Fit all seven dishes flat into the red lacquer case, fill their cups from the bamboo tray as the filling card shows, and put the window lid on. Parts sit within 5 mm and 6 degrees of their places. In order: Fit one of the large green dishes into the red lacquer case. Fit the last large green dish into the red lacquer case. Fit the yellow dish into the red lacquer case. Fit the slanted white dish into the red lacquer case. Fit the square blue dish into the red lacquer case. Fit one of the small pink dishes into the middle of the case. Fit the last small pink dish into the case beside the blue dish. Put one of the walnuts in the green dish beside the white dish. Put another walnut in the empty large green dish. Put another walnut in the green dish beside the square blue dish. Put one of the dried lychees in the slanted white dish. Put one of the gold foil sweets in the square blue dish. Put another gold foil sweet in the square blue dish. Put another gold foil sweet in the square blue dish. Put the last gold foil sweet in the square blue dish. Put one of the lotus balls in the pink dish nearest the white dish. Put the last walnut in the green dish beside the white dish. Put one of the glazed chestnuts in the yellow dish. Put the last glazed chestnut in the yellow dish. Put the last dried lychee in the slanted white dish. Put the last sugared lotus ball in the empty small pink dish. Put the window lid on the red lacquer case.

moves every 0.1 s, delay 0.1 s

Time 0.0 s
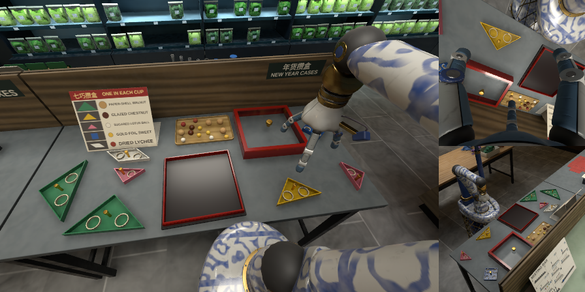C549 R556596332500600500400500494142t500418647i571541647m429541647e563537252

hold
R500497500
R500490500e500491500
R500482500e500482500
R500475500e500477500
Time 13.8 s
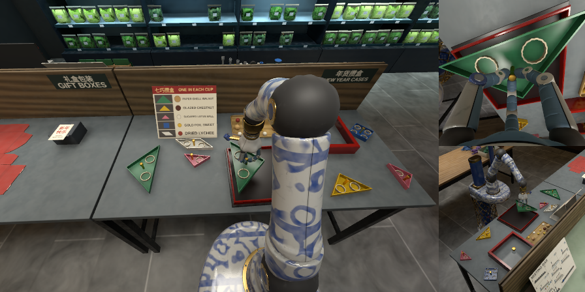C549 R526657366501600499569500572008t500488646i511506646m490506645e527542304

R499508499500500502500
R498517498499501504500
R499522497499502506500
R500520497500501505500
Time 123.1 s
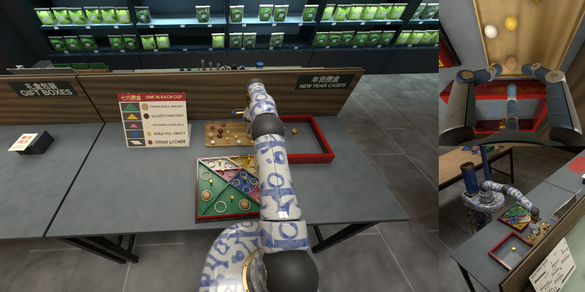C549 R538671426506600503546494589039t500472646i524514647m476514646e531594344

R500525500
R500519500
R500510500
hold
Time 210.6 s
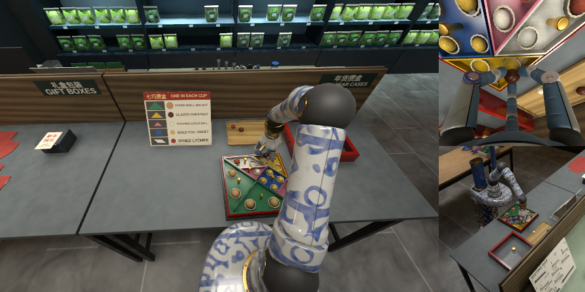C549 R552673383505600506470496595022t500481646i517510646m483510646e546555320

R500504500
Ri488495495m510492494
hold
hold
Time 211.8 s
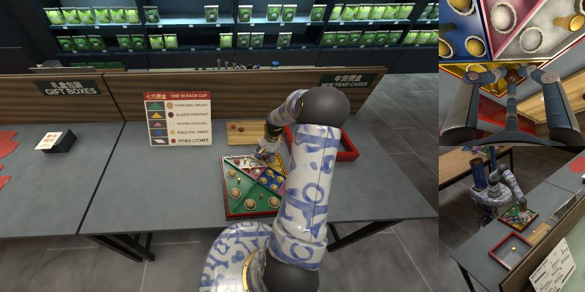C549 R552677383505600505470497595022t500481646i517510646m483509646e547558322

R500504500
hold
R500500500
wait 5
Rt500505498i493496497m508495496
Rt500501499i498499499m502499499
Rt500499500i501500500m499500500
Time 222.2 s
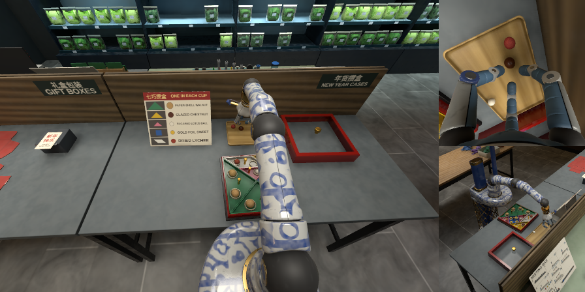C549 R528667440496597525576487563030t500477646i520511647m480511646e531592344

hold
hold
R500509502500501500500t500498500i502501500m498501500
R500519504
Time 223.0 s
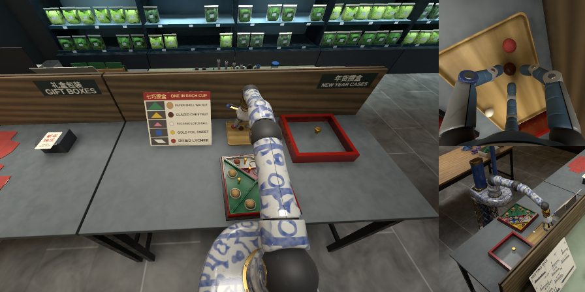C549 R528678441496597525577487563033t500475646i521512647m478512646e531602346

R500510500
hold
hold
hold
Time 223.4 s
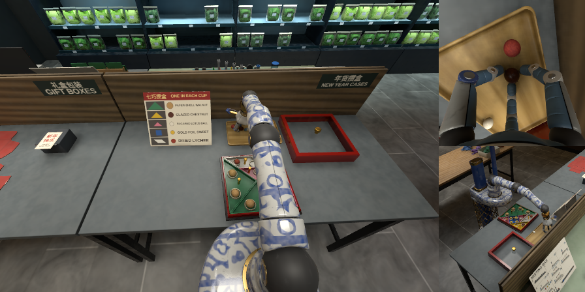C549 R528682441496597526577487563034t500475646i521512647m478512646e531603346

R500500500
Rt500502500i497498500m502499500
Rt500505500i495497500m504498500
Rm504498500
Rt500505500m504498500
Rt500502499i496498498m504498498
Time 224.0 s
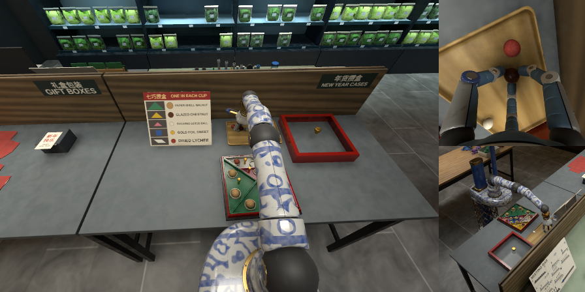C549 R528682441496597526577487563026t500479647i518510647m481511647e531603346

Rt500505497i491495495m508495496
Rt500508496i487493493m512493494
hold
Ri489494495
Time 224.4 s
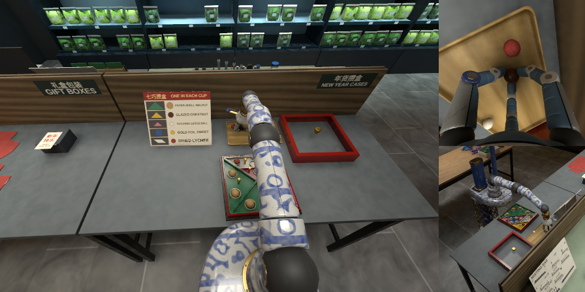C549 R528682441496597526577487563023t500479646i517509646m482510646e531603346

hold
hold
R500492500
R500483500
R500471499
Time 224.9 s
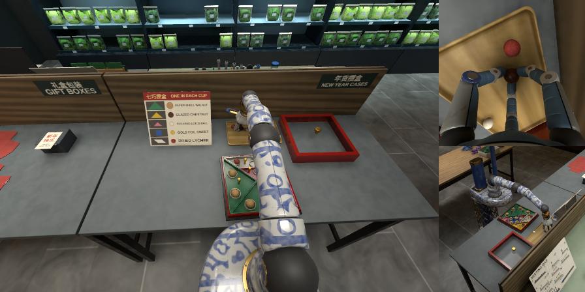C549 R528680441496597526577487563023t500479646i517509646m482510646e531601346

R502464496500501500500
R508465484499505500500
R516473470499510501500
R523484457499514501500
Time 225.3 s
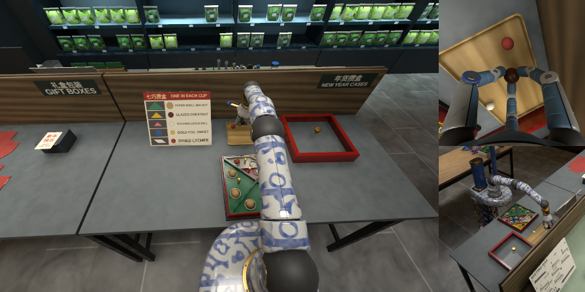C549 R530667437497597526580487559023t500479646i517509646m482510646e531584340

R527494450498516500500
R529499447498517500500
R529500446498517500500
R529500446497517500500
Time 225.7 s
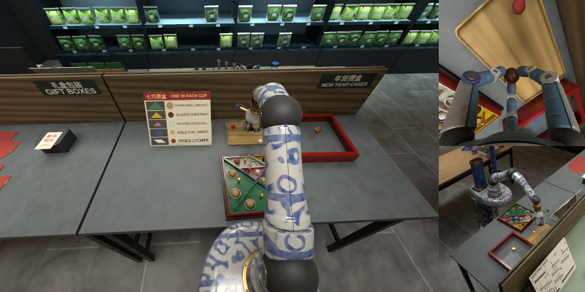C549 R541665417502597525591488539023t500479646i517509646m482510646e532563329

R529500446497518500500
R528501448497518500500
R529501447498517500500
R529500447498517500500
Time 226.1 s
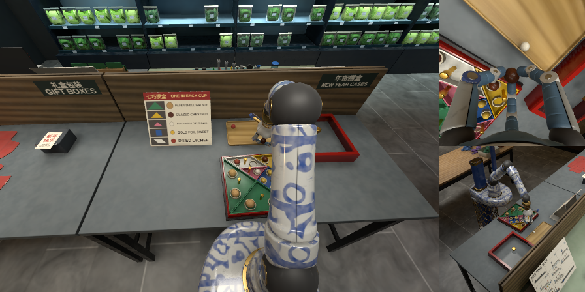C549 R553665395507597522598489516023t500479646i517509646m482510646e533552318

R529502448498517500500
R524511456498515500500
R518520467498511500500
R510522482498506500500
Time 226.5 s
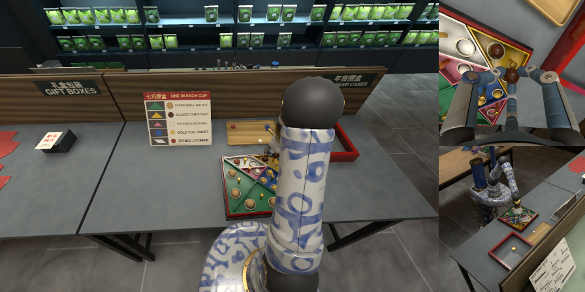C549 R564668375511598519599490494023t500479646i517509646m482510646e535547312

R504519493
R501511499
hold
hold
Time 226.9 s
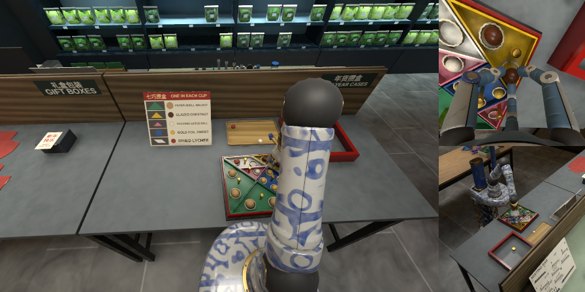C549 R565674371512598517599490491023t500479646i517509646m482510646e536549315

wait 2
R501501500500501500500
R501503500
R501505500
R500506500
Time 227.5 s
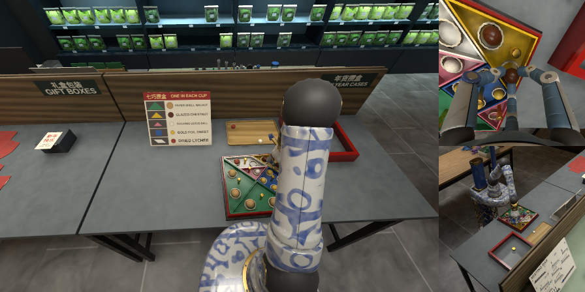C549 R566675372512598517599490490023t500479646i517509646m482510646e536550316

R500506500
R500506500t500509496i490495496m510494495
R500504500
hold
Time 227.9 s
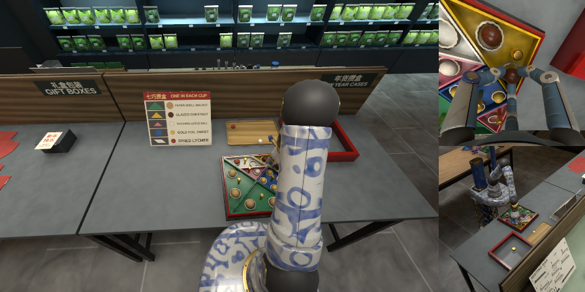C549 R566678372512598517599490490023t500480646i517509646m483509646e537551317

hold
hold
Rt500504498i495497498m505497498
Rt500500501i499500500m500500501
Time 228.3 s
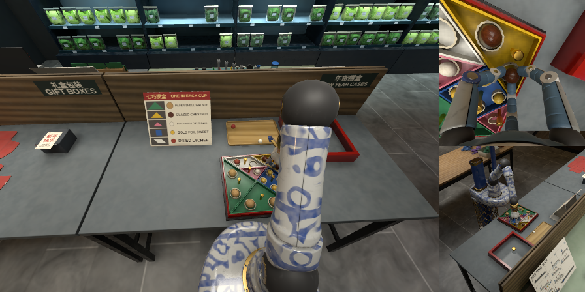C549 R566678372512598517599490490023t500480646i517509646m483510646e537551317

Rt500499500i501501500m499500500
Rt500499500i501501500m498501500
Rt500498499i501501499m497501500
hold
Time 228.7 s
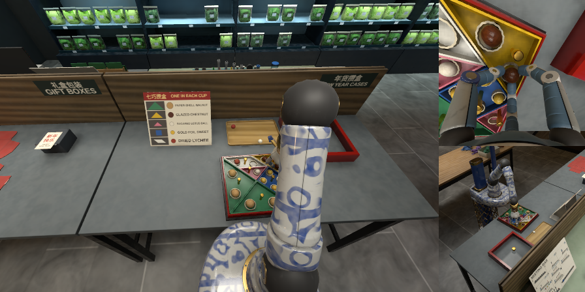C549 R566678372512598517599490490027t500477646i519510647m482510645e537551317

Rm497502501
Rt500501500
R500496500t500501500m496502501
R500488500
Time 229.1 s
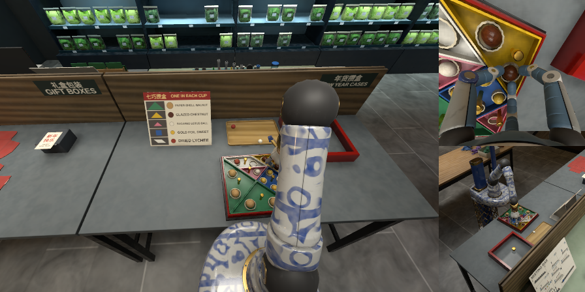C549 R566677372512598517599490490029t500477646i519510646m481511646e536551317

R498476503500499500500t500499500i502502500
R494466509501498499500i502502501
R485469522501495499500t500498501
R474483537502490499500
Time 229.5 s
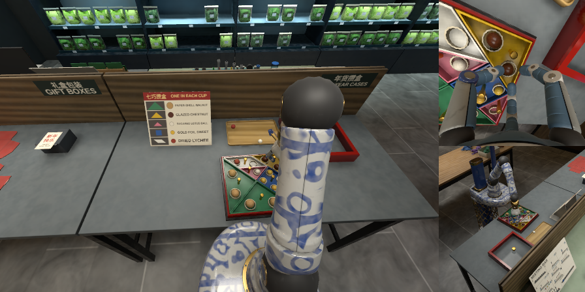C549 R563665376512598519599489494032t500476646i521512647m478512646e533547312

R467496549502487499500
R464501554503486499500
R463503553503486499500
R463503554504485499500e493523524
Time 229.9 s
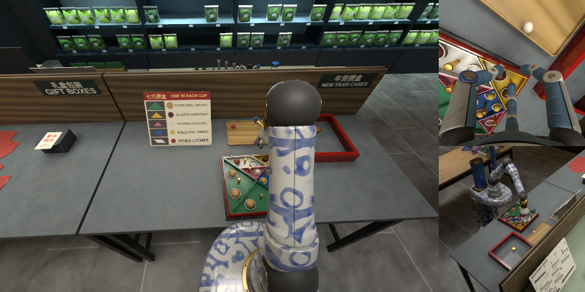C549 R549665397509597523598488512033t500475647i522512647m478512646e528554320

R463503555504485499500e495526524
R464502554504485499500
R464502554504486499500
R464502553504486500500
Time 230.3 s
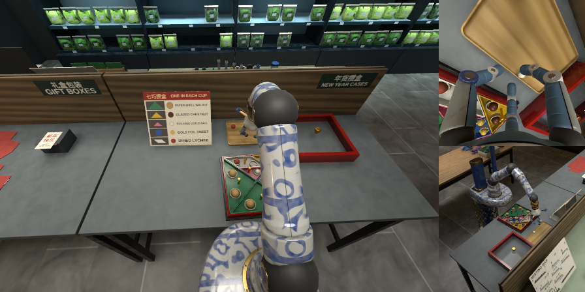C549 R533666419506596528594485532033t500475647i522512647m478512646e525566331

R465503551504486500500
R468503548504487500500
R474502539504489501500
R481502529503492501500
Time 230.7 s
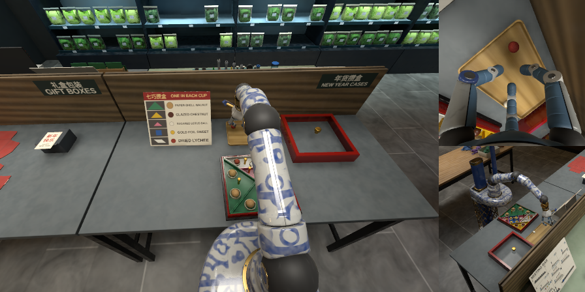C549 R520666439500595532586483548033t500475647i522512647m478512646e523584340

R490501516
R496501507502498500500
R499500502
hold
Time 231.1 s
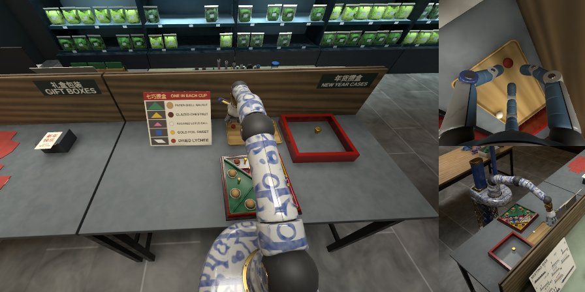C549 R517667443499594534584482551033t500475647i522512647m478512646e523590342

hold
hold
R500508503t500502499i497499499m501500500
R499518505t500505498i493496497m506497498
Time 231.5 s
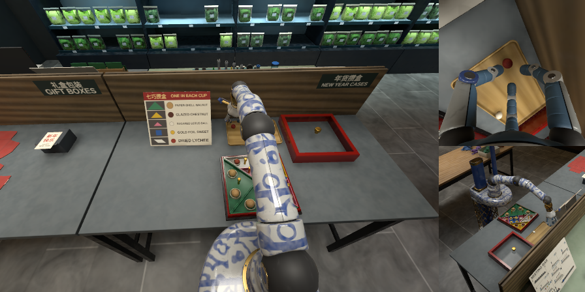C549 R517668444499594535584482551033t500475647i521512647m478512646e523591343

R499527507499500501500t500501500i498499499m501500500
R499529506t500504499i495497498m505497498
R500526503t500498501i503502501m498501501
R500520501i503502502
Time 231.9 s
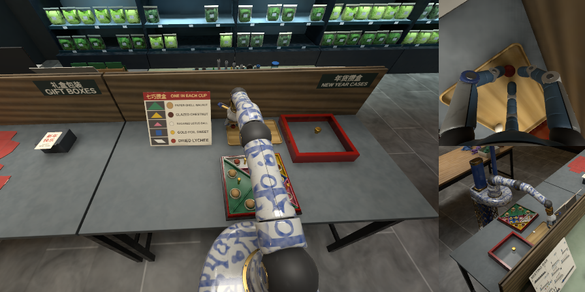C549 R517679445498594533585484551024t500479646i517510645m482510645e524602345

R500511500
Ri502501501
hold
hold
hold
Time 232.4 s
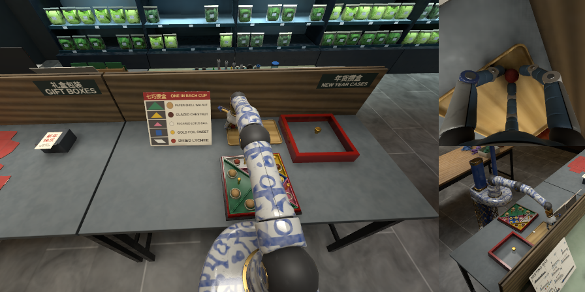C549 R517682446498594534585484551031t500476646i520512647m480512646e524604346

Rt500502500i497498500m501499501
Rt500505500i495497500m503498501
Rm504498500
Rt500504500m505498500
Rt500503499i495497498m505497498
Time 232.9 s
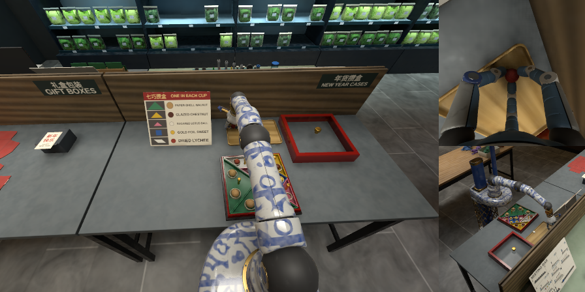C549 R517682446498594534585484551023t500481647i517509647m482510647e524604346

R500500500t500506497i491495495m509494495
Rt500509496i487493493m512492493
hold
Rm511494494
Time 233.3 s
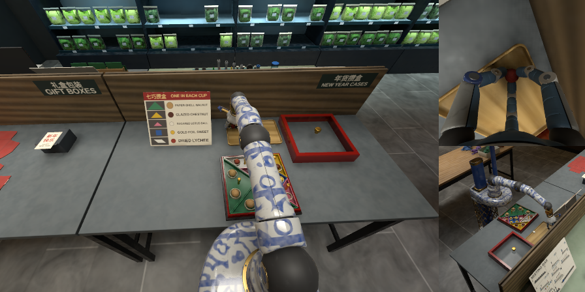C549 R517682446498594534585484551019t500482646i515508646m484509646e524604346

Rt500508496i489495495
hold
R500498500
R500491500
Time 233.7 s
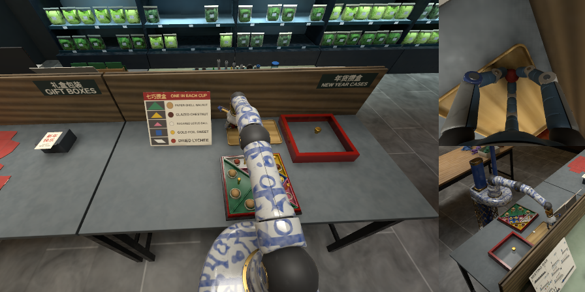C549 R517682446498594534585484551019t500482646i515508646m484509646e524604346

R500482500
R500470499
R502463495
R506464481499500500500
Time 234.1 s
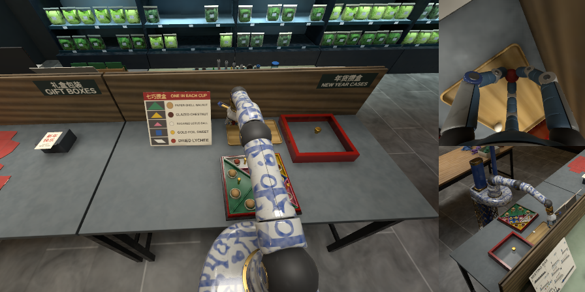C549 R517671445498594534585483551019t500482646i515508646m484509646e524596344

R512474464498500500500
R516485449497500499500
R518495441496500499500
R519500439495500500500
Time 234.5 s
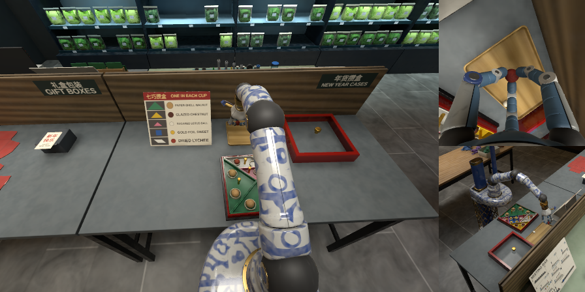C549 R522664427498595532584484551019t500482645i515508646m484509646e525570333

R520501438495500500500
R519501438495500499500
R519501439495500499500
R519501439495500500500m510493495
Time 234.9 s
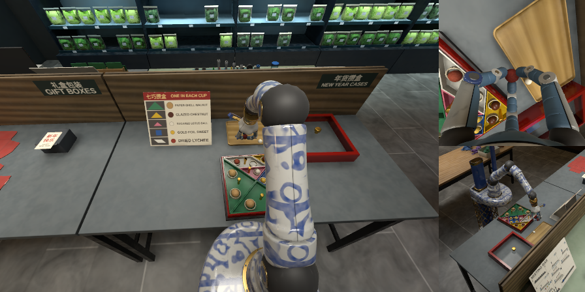C549 R530664401499596527584486552019t500482645i515508646m484509646e529554320

R519502441495500500500
R516510448495500500500
R512520459
R508524476497500500500
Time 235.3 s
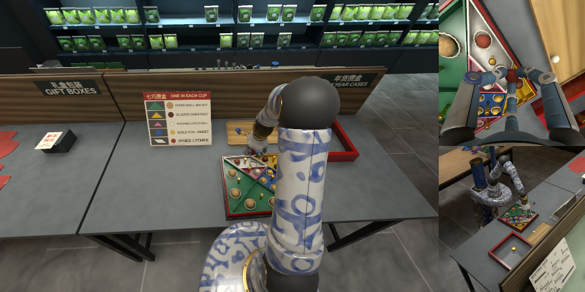C549 R537668380499597523584489553018t500482645i514508646m484509646e533547311

R503520491
R500512498
hold
hold
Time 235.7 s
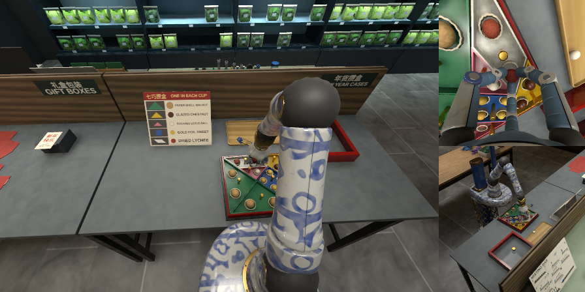C549 R538674377499598521584490553018t500482645i514508646m484509646e534548314

hold
hold
R500501500
R500503501
R500504502499500499500
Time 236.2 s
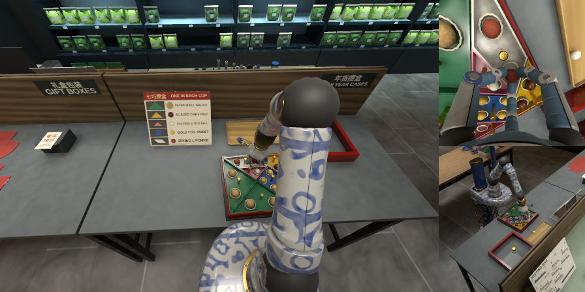C549 R538674377499598521584490553018t500482645i514508646m484509646e534549314

R500504501
R500504501
R501505500
R501505500
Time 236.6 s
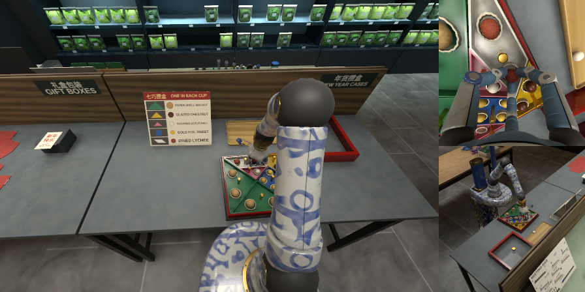C549 R538676378500598520584489553018t500482645i514508646m484509646e533550316

R500505500
R500503500
hold
R500500500
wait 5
Rt500505498i494497497m507496497
Rt500501500i499499500m501499500
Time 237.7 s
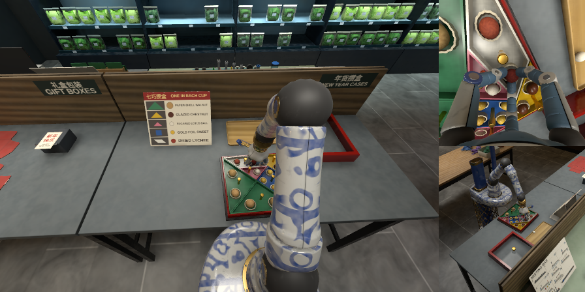C549 R538677378500598520584489553019t500482645i514508646m484509646e533551317

Rt500499500i501500500m499500500
Rt500498500i501501500m499501500
Rt500498500i501501500m498501500
Rm498501500
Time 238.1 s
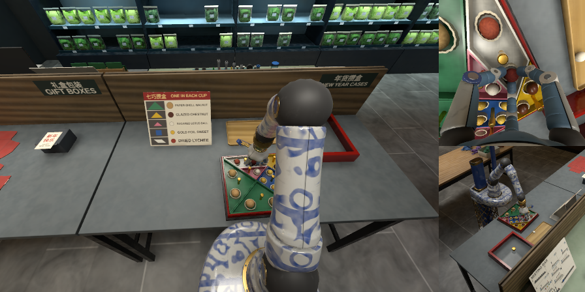C549 R538677378500598520584489553023t500480646i517509646m483509646e533551316

Ri501501499
Rm497501500
R500497500
R500490500t500499500i502502501
